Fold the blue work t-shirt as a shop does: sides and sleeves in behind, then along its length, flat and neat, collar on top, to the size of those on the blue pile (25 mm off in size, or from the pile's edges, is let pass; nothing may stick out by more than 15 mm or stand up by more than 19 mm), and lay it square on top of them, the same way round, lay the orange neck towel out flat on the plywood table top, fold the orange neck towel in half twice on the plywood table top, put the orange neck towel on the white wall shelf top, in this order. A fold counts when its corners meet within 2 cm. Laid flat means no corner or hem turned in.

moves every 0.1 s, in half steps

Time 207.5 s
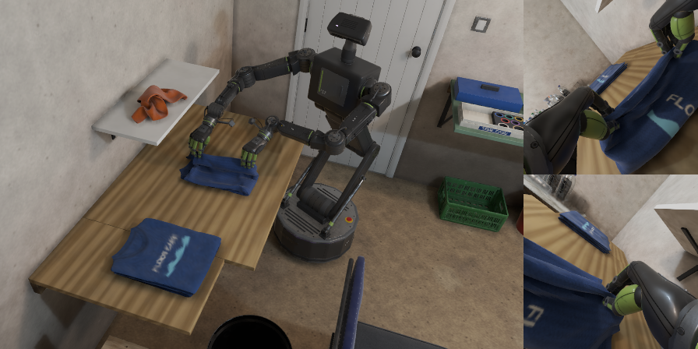C541 R450812635481592466463461416003t514533625i522551626m503552626r487550622l473549609e498767743 L502812623476592469557539573001t517463624i521447627m506449626r487453622l472451609e599775625

R495496469 L495496469
R498496486 L500496484
hold
hold
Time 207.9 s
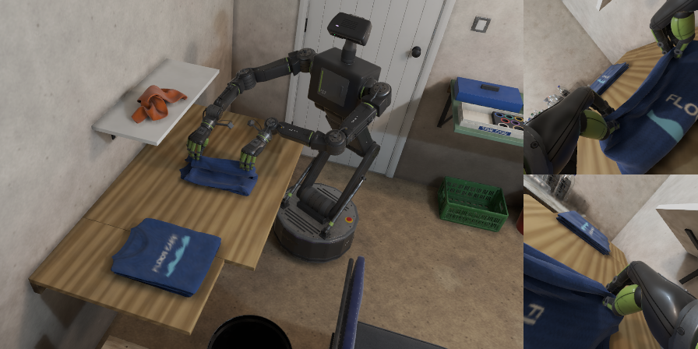C541 R449812632481592466463461416003t514533625i522551626m503552626r487550622l473549609e499767737 L501812620476592469557539573001t517463624i521447627m506449626r487453622l472451609e599775624

R504496500
hold
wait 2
L502498500
hold
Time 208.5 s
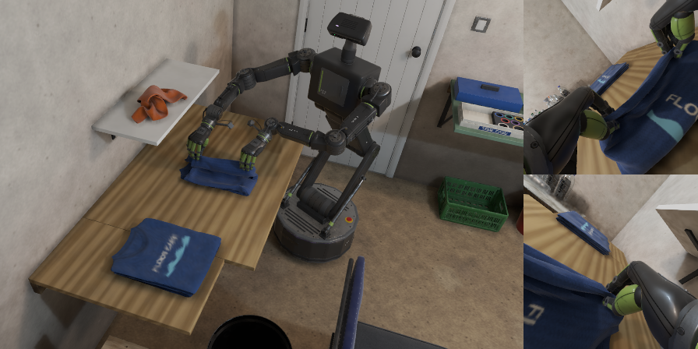C541 R449812632481592466463461416003t514533625i522551626m503552626r487550622l473549609e499767737 L501812620476592469557539573001t517463624i521447627m506449626r487453622l472451609e599775624

hold
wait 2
B502501500
B507504500
B516508500
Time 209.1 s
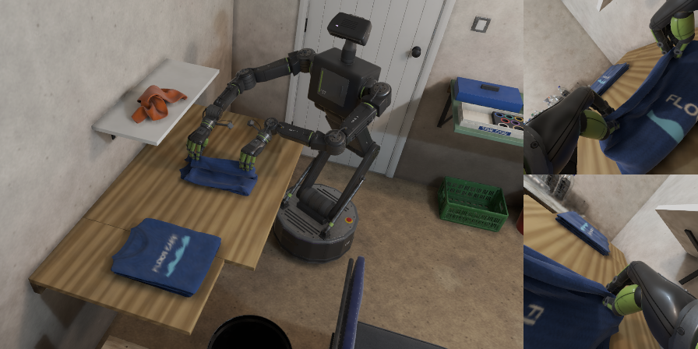C541 R449812630481592465463460416003t514533625i522551626m503552626r487550622l473549609e499767736 L501812619476592469557539572001t517463624i521447627m506449626r487453622l472451609e599775623

B525513500
B533518500
B540522500
B546525500
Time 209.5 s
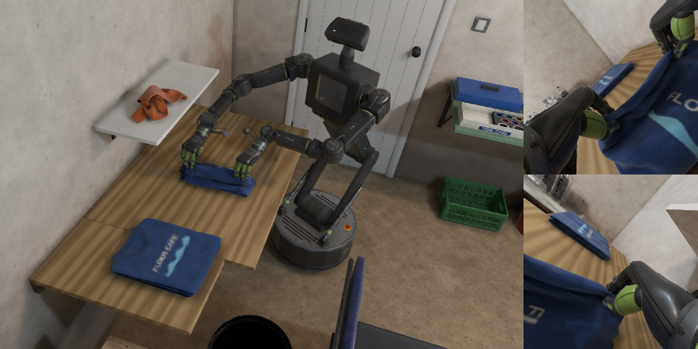C541 R444812613481592466462461416003t514533625i522551626m503552626r487550622l473549609e495767721 L496812602476592469557539573001t517463624i521447627m506449626r487453622l472451609e594775608

B549526500
B552527500
B553528500
B553529499
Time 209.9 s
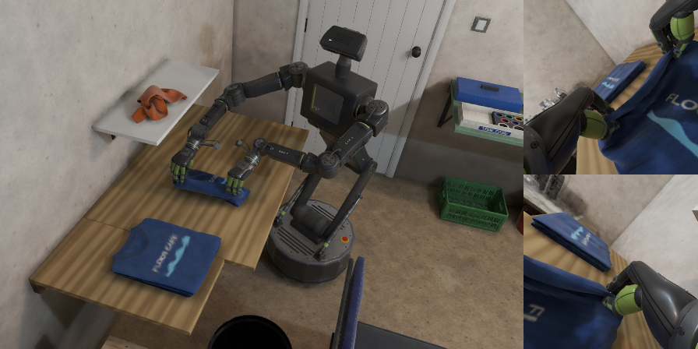C541 R436812589481592466462461416003t514533625i522551626m503552626r487550622l473549609e487767697 L488812577476592469557539573001t517463624i521447627m506449626r487453622l472451609e587775584

B550527499
B546525500
B541522501
B535519500
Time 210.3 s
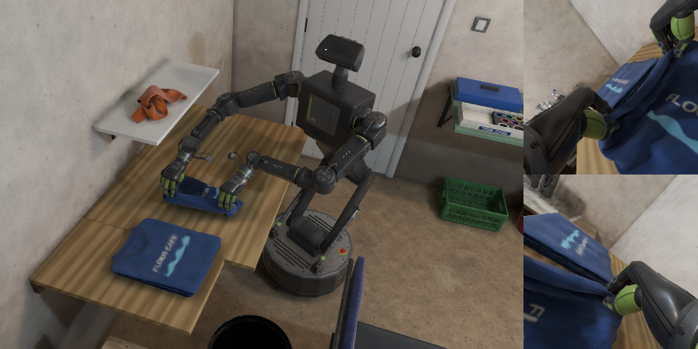C541 R430812567481592466462461416003t514533625i522551626m503552626r487550622l473549609e480767676 L482812556476592470557539573001t517463624i521447627m506449626r487453622l472451609e580775562

B527514500
B519510500
B511506500
hold
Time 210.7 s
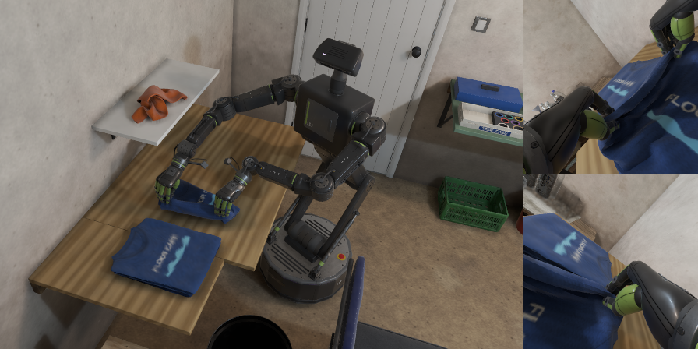C541 R427812559481592466462461416003t514533625i522551626m503552626r487550622l473549609e477767666 L479812548476592469557539573001t517463624i521447627m506449626r487453622l472451609e577775552

hold
hold
hold
hold
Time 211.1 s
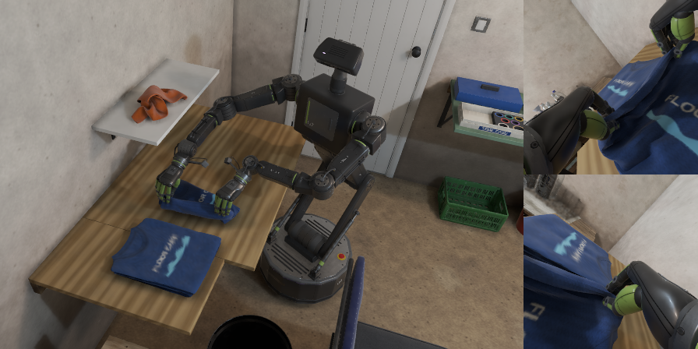C541 R427812560481592466462461416003t514533625i522551626m503552626r487550622l473549609e478767666 L479812549476592469557539572001t517463624i521447627m506449626r487453622l472451609e577775552

hold
hold
hold
hold
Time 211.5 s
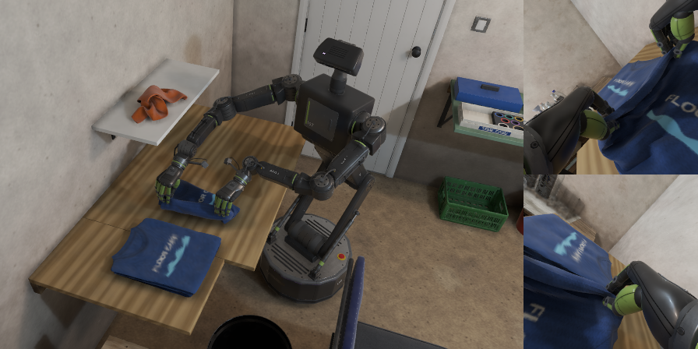C541 R427812560481592466462461416003t514533625i522551626m503552626r487550622l473549609e478767666 L479812549476592469557539573001t517463624i521447627m506449626r487453622l472451609e577775552

hold
R504490498 L502488498
R506480499 L503476494
R506472497 L505464492
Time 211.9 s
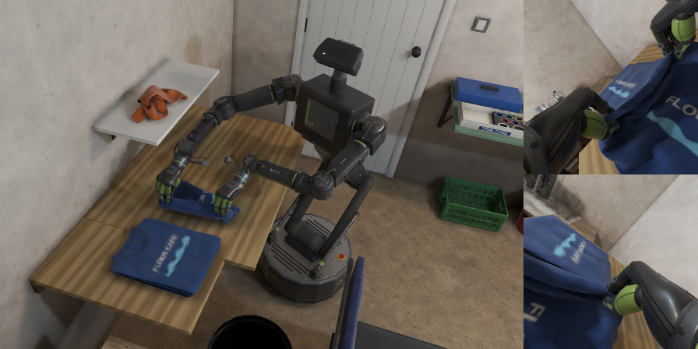C541 R428810560481592466462461416003t514533625i522551626m503552626r487550622l473549609e477766666 L479809548476592469557539572001t517463624i521447627m506449626r487453622l472451609e577774552

R506468497 L505460492
R506466497 L503458492
R506466499 L503458494
R506472499 L503464494
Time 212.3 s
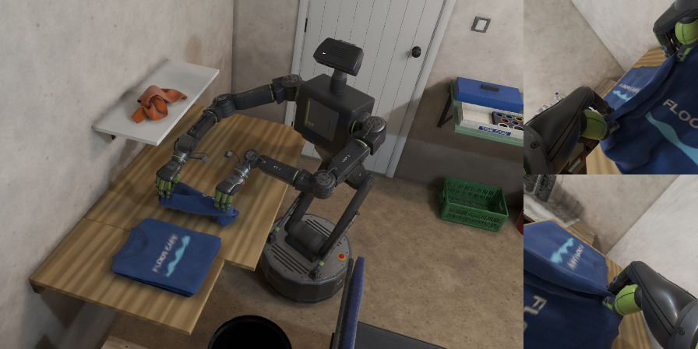C541 R428803559481592466463461416003t514533625i522551626m503552626r487550622l473549609e477764666 L479801547476592469557539572001t517463624i521447627m506449626r487453622l472451609e577771550

R506478499 L503472494
R506486499 L504484496
hold
hold
R504498500
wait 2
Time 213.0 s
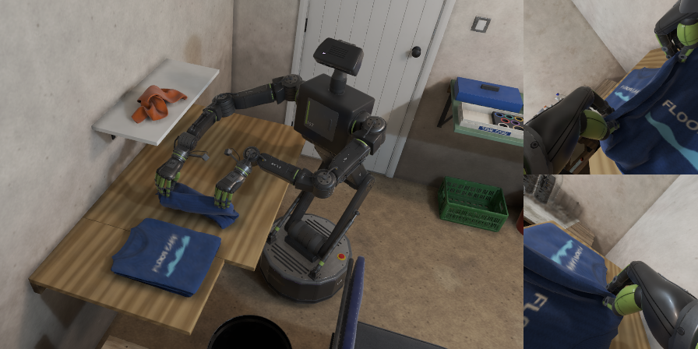C541 R428802559481592466462461416003t514533625i522551626m503552626r487550622l473549609e476763666 L480798546476592469557539572001t517463624i521447627m506449626r487453622l472451609e577769549

hold
R506496499
hold
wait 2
L502496500 B503502500
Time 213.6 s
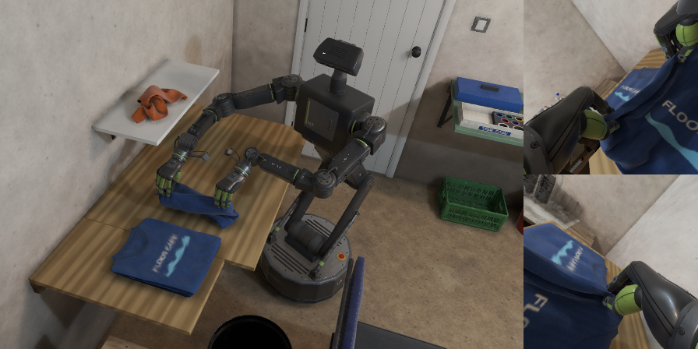C541 R429801558481592466462461416003t514533625i522551626m503552626r487550622l473549609e476763666 L480798546476592469557539572001t517463624i521447627m506449626r487453622l472451609e577769549

B511506500
B523513500
B534519500
B542523501
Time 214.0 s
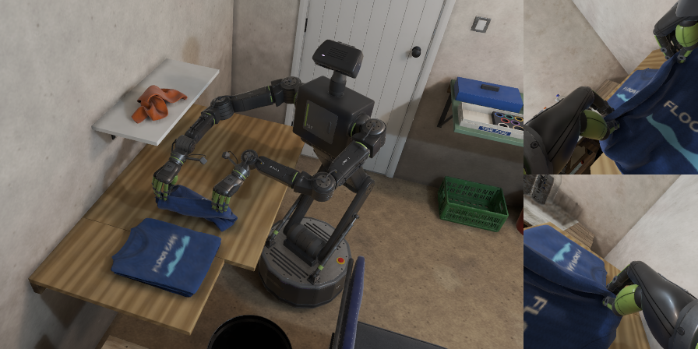C541 R426801550481592465463460416003t514533625i522551626m503552626r487550622l473549609e474763656 L477798537475592469557540572001t517463624i521447627m506449626r487453622l472451609e574769539

B545525501
B544525500
B539522500
B531517500
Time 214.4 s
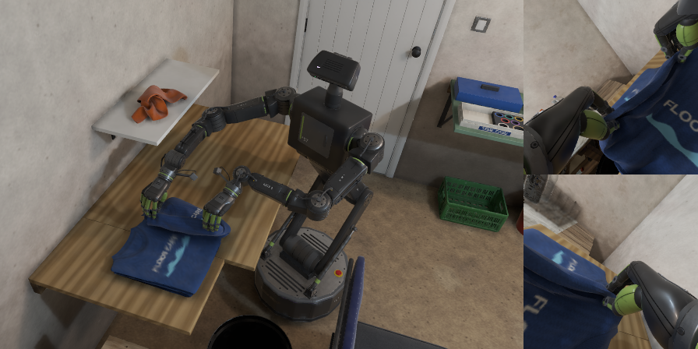C541 R420802527481592466463461416003t514533625i522551626m503552626r487550622l473549609e468763636 L471799515476592470557539573001t517463624i521447627m506449626r487453622l472451609e569769519

B520510500
hold
hold
hold
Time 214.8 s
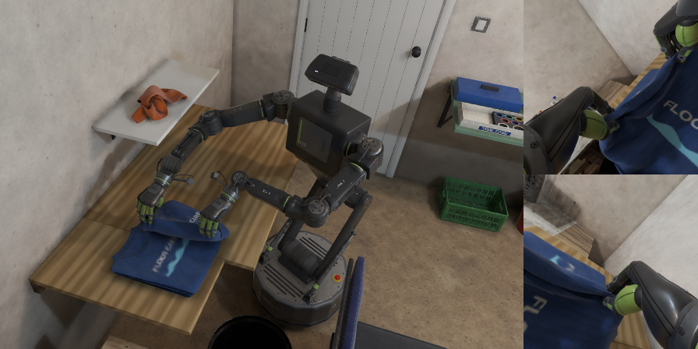C541 R418801522481592466463461416003t514533625i522551626m503552626r487550622l473549609e466763631 L469798510476592469557539573001t517463624i521447627m506449626r487453622l472451609e567769513

hold
hold
hold
hold
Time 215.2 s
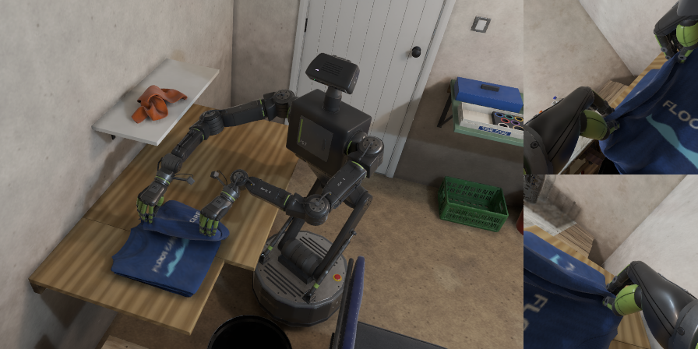C541 R418802523481592466463461416003t514533625i522551626m503552626r487550622l473549609e466763630 L469798510476592469557539573001t517463624i521447627m506449626r487453622l472451609e567769514

hold
hold
hold
hold
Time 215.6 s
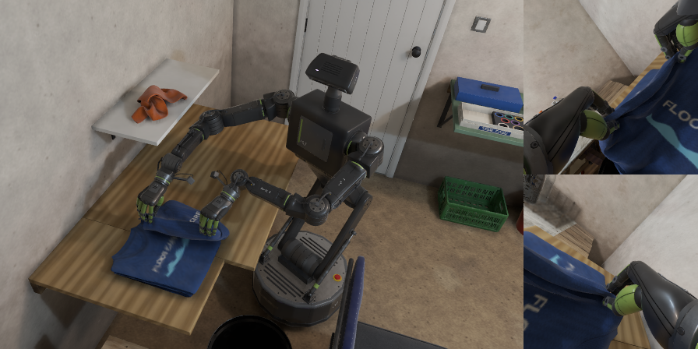C541 R418801523481592466463461416003t514533625i522551626m503552626r487550622l473549609e466763630 L469798510476592469557539573001t517463624i521447627m506449626r487453622l472451609e567769514

hold
hold
hold
hold
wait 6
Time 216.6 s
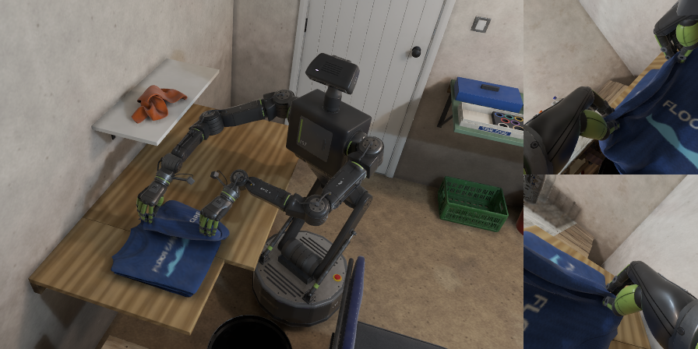C541 R418801523481592466463461416003t514533625i522551626m503552626r487550622l473549609e466763630 L469798510476592469557539573001t517463624i521447627m506449626r487453622l472451609e567769514

B505503500
B516508500
B528515500
B536519500
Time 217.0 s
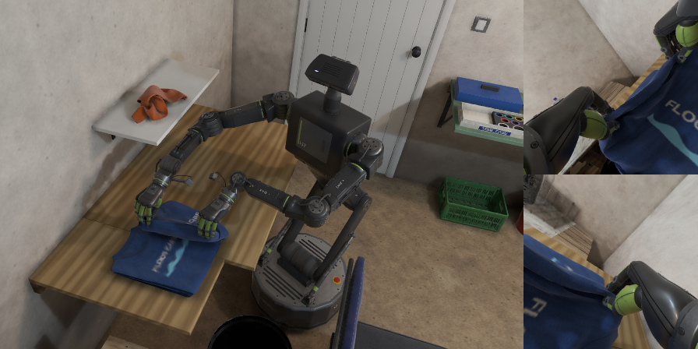C541 R417801517481592465463460416003t514533625i522551626m503552626r487550622l473549609e464763623 L468797505475592469557540572001t517463624i521447627m506449626r487453622l472451609e565769507

B537520500
B532517500
B521512500
hold
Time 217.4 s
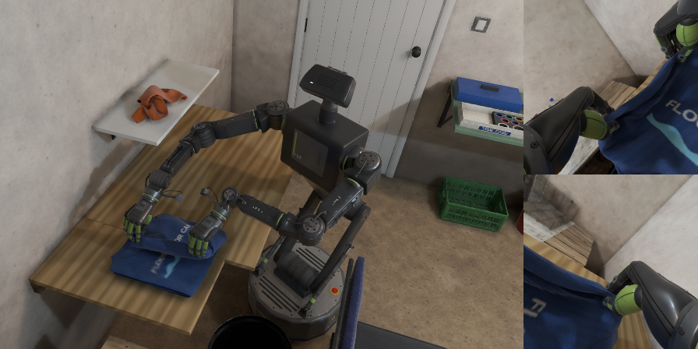C541 R412802500481592466463462416003t514533625i522551626m503552626r487550623l473549609e459763609 L462799487476592470557538573001t517463624i521447627m506449626r487453622l472451609e560769492

hold
hold
hold
hold
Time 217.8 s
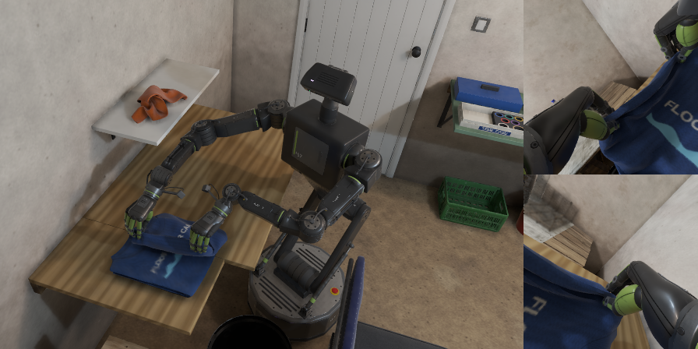C541 R412801503481592465463460416003t514533625i522551626m503552626r487550623l473549609e460763609 L463797490476592469557540572001t517463624i521447627m506449626r487453622l472451609e560769492

hold
hold
hold
hold
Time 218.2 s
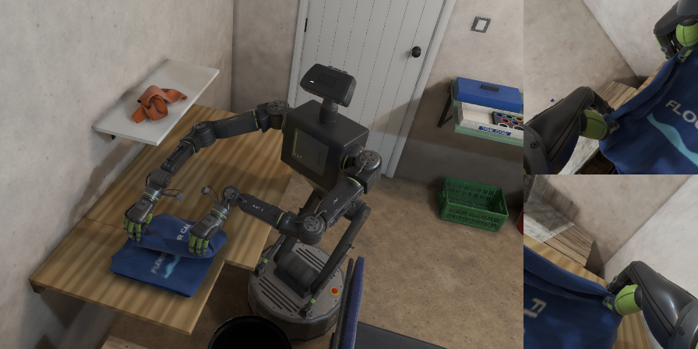C541 R412802501481592466463461416003t514533625i522551626m503552626r487550623l473549609e460763609 L463798489476592469557539573001t517463624i521447627m506449626r487453622l472451609e561769492

hold
hold
hold
R506496503 L504498502 B501501500
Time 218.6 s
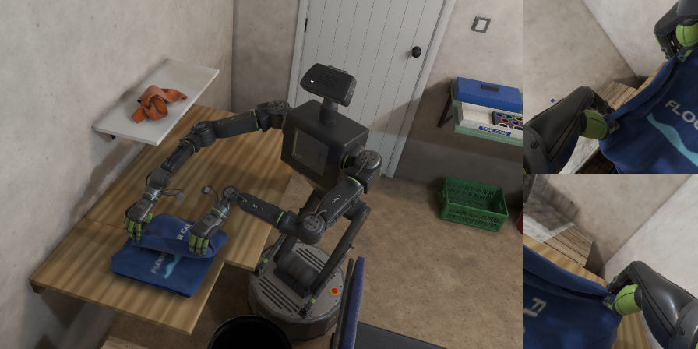C541 R412801501481592466463461416003t514533625i522551626m503552626r487550623l473549609e460763609 L463798489476592469557539573001t517463624i521447627m506449626r487453622l472451609e560769492

R507496509 L505498507 B503502500
R507496513 L507498511 B505503500
R506498515 L508498515 B507503500
R508498517 L508498519 B509504500
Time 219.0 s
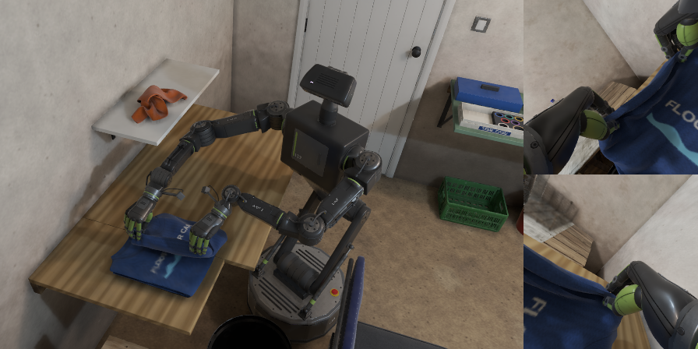C541 R412801502481592466463461416003t514533625i522551626m503552626r487550623l473549609e459763610 L463798489476592469557539572001t517463624i521447627m506449626r487453622l472451609e560770490

R510498521 L508498521 B510505500
R509496525 L509496525 B511506500
R513494528 L513496528 B512507500
R513496530 L513496530 B513508500
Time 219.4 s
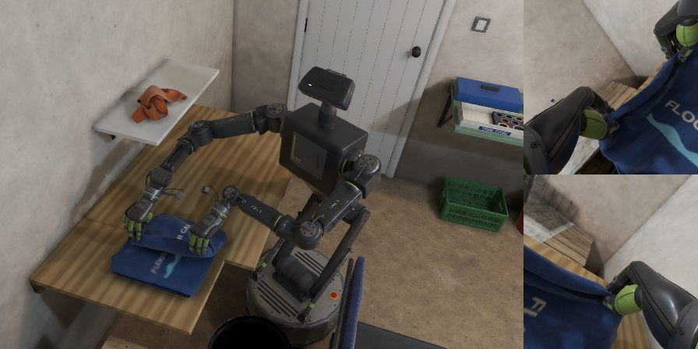C541 R412801502481592466463461416003t514533625i522551626m503552626r487550623l473549609e456763611 L463798489476592469557539573001t517463624i521447627m506449626r487453622l472451609e558771486

R513498530 L511498529 B514508500
R513498530 L511498529 B514507500
R511498529 L511498529 B514507500
R511498531 L511498531 B514507500
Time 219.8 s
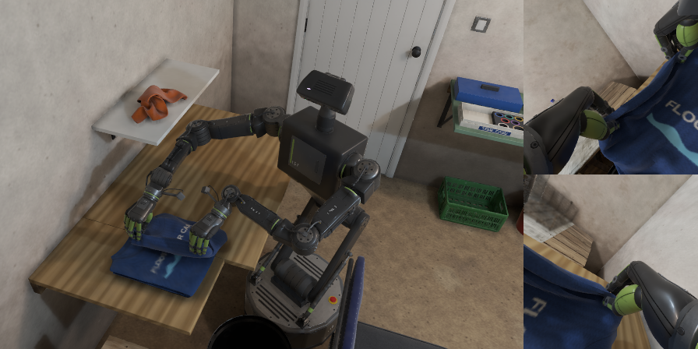C541 R412802502481592466463461416003t514533625i522551626m503552626r487550623l473549609e454764612 L463798489476592469557539572001t517463624i521447627m506449626r487453622l472451609e555772481

R513494530 L511496531e491496507 B513507500
R513494526 L511496525 B512507500
R512496523 L512496523 B511507500
R510498521 L510498523 B510506500
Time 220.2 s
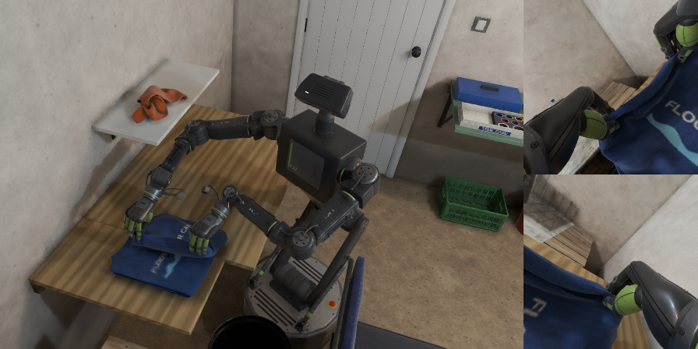C541 R412801502481592466463461416003t514533625i522551626m503552626r487550623l473549609e453763612 L463798489476592469557539572001t517463624i521447627m506449626r487453622l472451609e552772477

R508498519 L508498519 B509505500
R506496517 L506498515 B507504500
R507496513 L507496513 B506503500
R507496509 L507496509 B504502500
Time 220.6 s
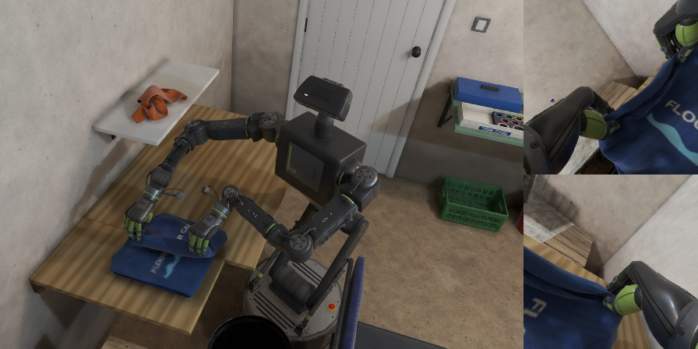C541 R412801501481592466463461416003t514533625i522551626m503552626r487550623l473549609e452763612 L463798489476592469557539572001t517463624i521447627m506449626r487453622l472451609e550773475

hold
hold
hold
hold
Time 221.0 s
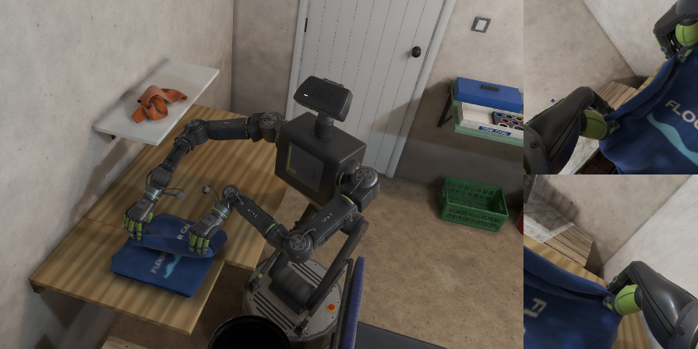C541 R412801502481592466463461416003t514533625i522551626m503552626r487550623l473549609e452763612 L463798489476592469557539572001t517463624i521447627m506449626r487453622l472451609e550773474

hold
R501500494 L501502494
R499504490502500500500 L499506490502500500500
R498508486 L498512484502500498500
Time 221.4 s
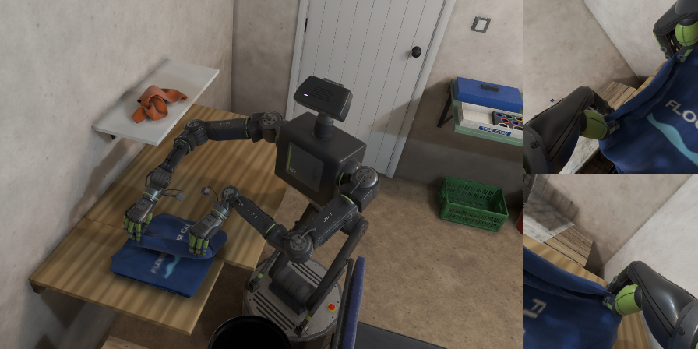C541 R412802500481592466463461416003t514533625i522551626m503552626r487550623l473549609e452763611 L463799488476592470557539573001t517463624i521447627m506449626r487453622l472451609e550773474

R496512483504500498500 L496514479502500498500
R496514481504502498500 L496518477502500498500
R496514481504502500500 L496520479504500498500
R496516481504500498500 L496522479504500496500
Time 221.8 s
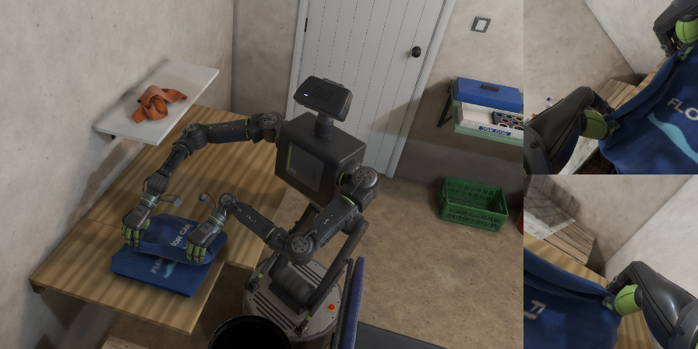C541 R410806497482593469462464415003t514533625i522551626m503552626r487550623l473549609e452764605 L461803483478593472557536574001t517463624i521447627m506449626r487453622l472451609e551774473

R496516483504500498500 L496522481504500496500
R498518486504500498500 L496522481504500496500
R500520486504500498500 L498522484504500498500
R499514490 L499516488502500498500
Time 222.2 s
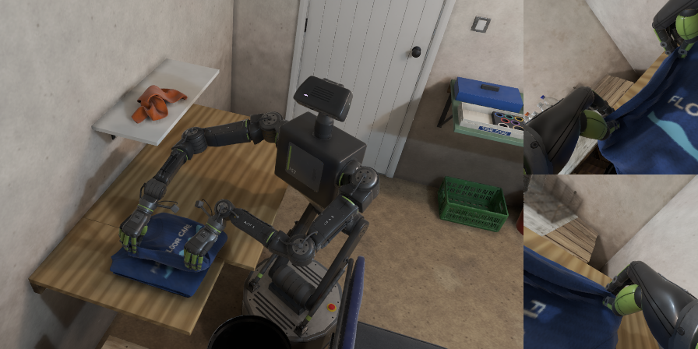C541 R409810493483595472461468414003t514533625i522551626m503552626r487550623l473549609e452766600 L460809480480595475558532575001t517463624i521447627m506449626r487453622l472451609e552776473

R501508492502502500500 L501512490502500498500
hold
R502500498
R502498500500500500500
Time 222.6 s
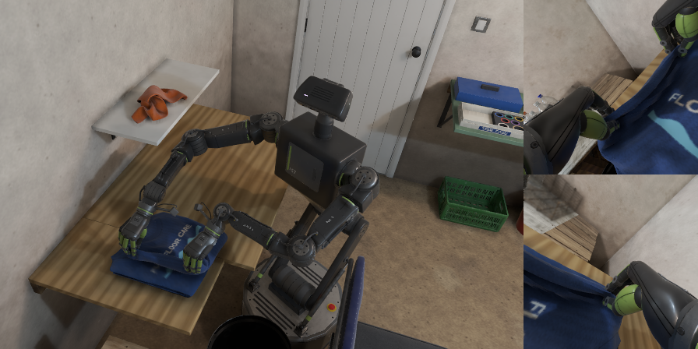C541 R409812492483595473461469414003t514533625i522551626m503552626r487550623l473549609e452766598 L460811478481595476559531575001t517463624i521447627m506449626r487453622l472451609e552776473

hold
hold
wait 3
R502494498
hold
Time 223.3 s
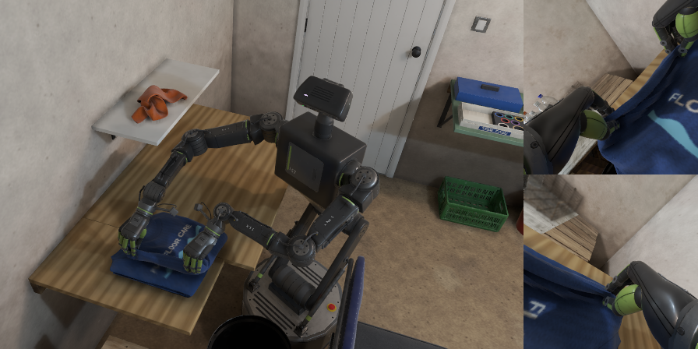C541 R408812492484595473461469413003t514533625i522551626m503552626r487550623l473549609e452766598 L460811478481595476559531575001t517463624i521447627m506449626r487453622l472451609e552776473

hold
R504498500
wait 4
R501496494500500498500 L501498492
R498498486502500498500 L498500484502500498500
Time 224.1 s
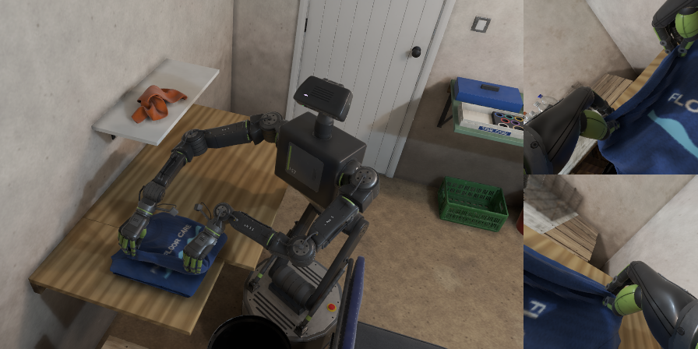C541 R408812492484595473461469413003t514533625i522551626m503552626r487550623l473549609e452766597 L459811478481595476559531575001t517463624i521447627m506449626r487453622l472451609e553776473

R494500477 L497502475
R493502475504500498500 L497502474502500498500
R492504477504500498500 L497504475502500498500e498490496
R494506479504500498500 L496506477504500498500
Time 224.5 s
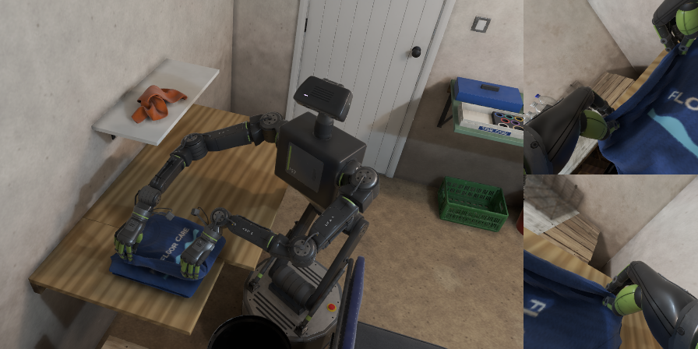C541 R406813487486596476460472413003t514533625i522551626m503552626r487550623l473549609e453766590 L458812473483596478559528576001t517463624i521447627m506449626r487453622l472451609e553775472

R496512481506500499500 L496512479504498496500
R498516486506500497500 L498518484507500495500
R499516490 L499518490
R501510494504500498500 L501514492502500498500
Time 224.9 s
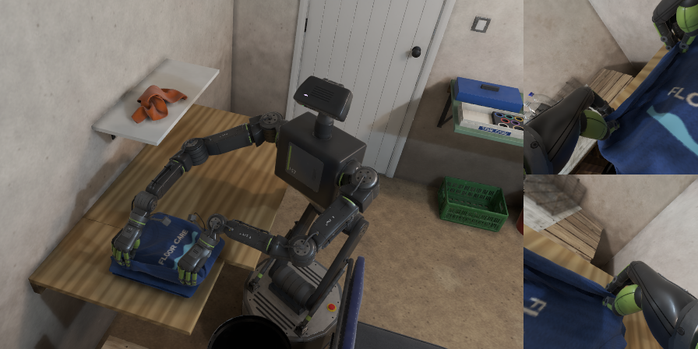C541 R405817484488597480460476411003t514533625i522551626m503552626r487550623l473549609e454767583 L457816469486597481560524577001t517463624i521447627m506449626r487453622l472451609e553775473

R502506496 L502506496
L502500498
hold
hold
hold
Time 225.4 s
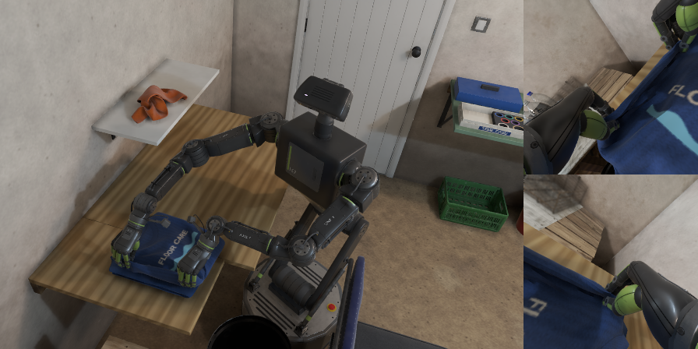C541 R405818483488597481460478411003t514533625i522551626m503552626r487550623l473549609e455767581 L457817469486597482560523577001t517463624i521447627m506449626r487453622l472451609e552776473

R502492502 L502492502
R500486504498502502500 L500484504
R497476508 L497476506498500502500
R497472510496500504500 L495472508498500504500
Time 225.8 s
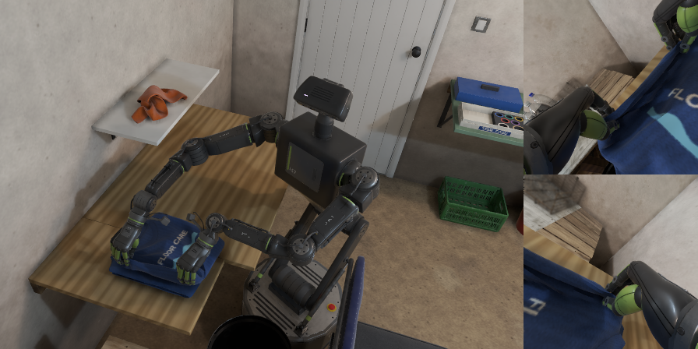C541 R404815484487597480460476412003t514533625i522551626m503552626r487550623l473549609e454766583 L456814470485597481559524577001t517463624i521447627m506449626r487453622l472451609e552775473

R495466510494500503500 L495468511498500504500
R495466511 L494466513496500504500
R494466513496500502500 L492468515
R492470515496500504500e494486517 L492470517496500502500e485482506
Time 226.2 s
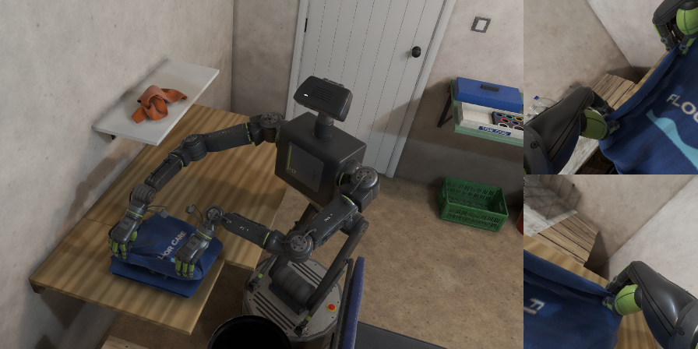C541 R402808487485596476460472413003t514533625i522551626m503552626r487550623l473549609e453764587 L454807473483596479559527576001t517463624i521447627m506449626r487453622l472451609e550773474

R490470517496500504500 L492470519496500504500e483472504
R492468517494500501500 L492470521496500504500e484464502
R492470519496500502500 L491470523498500504500e481464506
R492474521496500502500 L493474525498500504500e481468508
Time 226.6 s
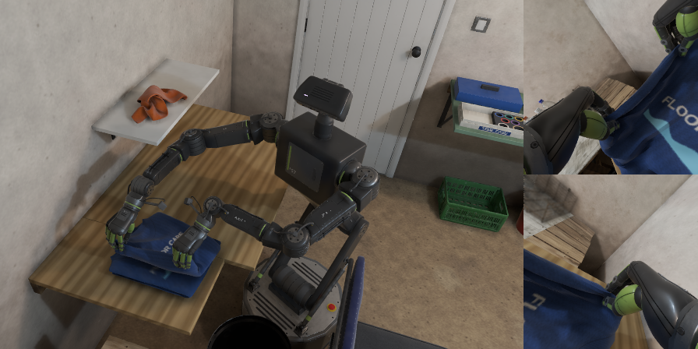C541 R399802491484595473461469414003t514533625i522551626m503552626r487550623l473549609e451761592 L451801477481595476558531575001t517463624i521447627m506449626r487453622l472451609e546766475

R492474519496500502500 L493476525e483476512
R492478519496500502500 L493480523498500502500
R494480513 L496482518496500502500
R497488512498500502500 L499490512
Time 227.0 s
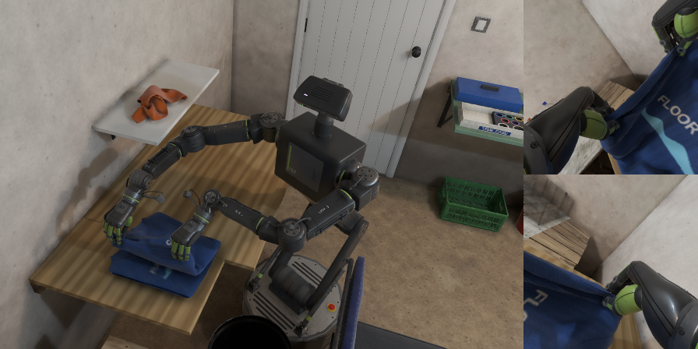C541 R397799494483594471461466414003t514533625i522551626m503552626r487550623l473549609e451760596 L450798482480594473558534574001t517463624i521447627m506449626r487453622l472451609e543762477

L501494508
hold
hold
hold
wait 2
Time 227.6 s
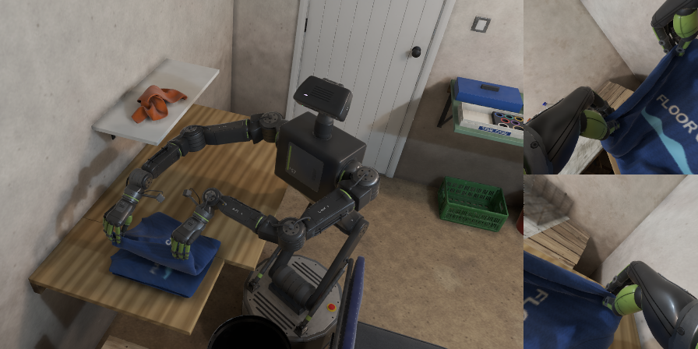C541 R397798495482594470461465415003t514533625i522551626m503552626r487550623l473549609e451760597 L449798482480594473558534574001t517463624i521447627m506449626r487453622l472451609e543762478

R504502496502500500500 L505502494
R507508491502500498500 L505508489502500500500
R510514485504500498500 L508516483504500498500
R510520483504500498500 L508522479
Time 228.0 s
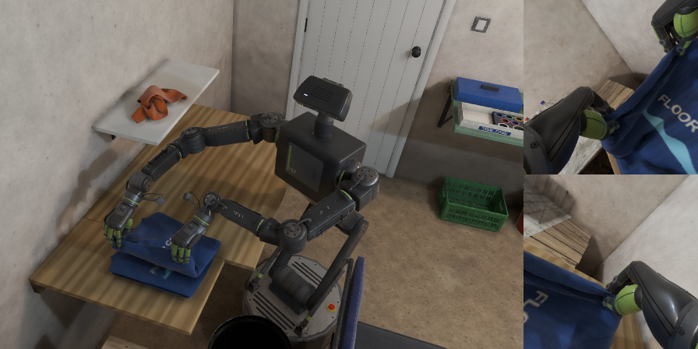C541 R398801492483595472461468414003t514533625i522551626m503552626r487550623l473549609e451761594 L450801480480595475558532575001t517463624i521447627m506449626r487453622l472451609e544763477

R512524481506500499500 L509524477504500498500
R512526481506500497500 L511526475504500496500
R512526479506500497500 L511528477504500496500
R512528481506500499500 L510530479504500498500
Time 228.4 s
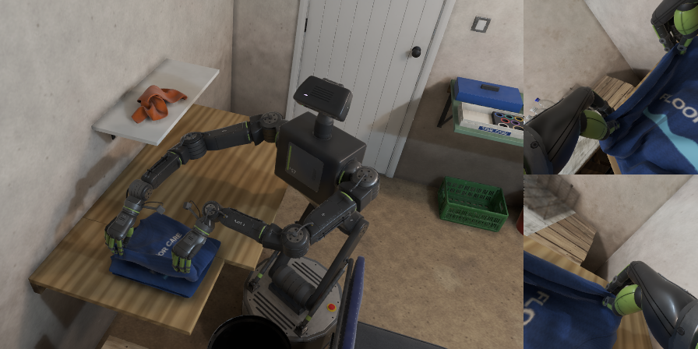C541 R399808488486596476460473412003t514533625i522551626m503552626r487550623l473549609e452763588 L451807475482596478559528576001t517463624i521447627m506449626r487453622l472451609e546766475

R514530483504500498500 L512530479504500498500
R514528483504500498500 L512530479504500496500e509506493
R512526485504500498500 L510528483504500496500
R511526487504500498500 L510524483504500496500
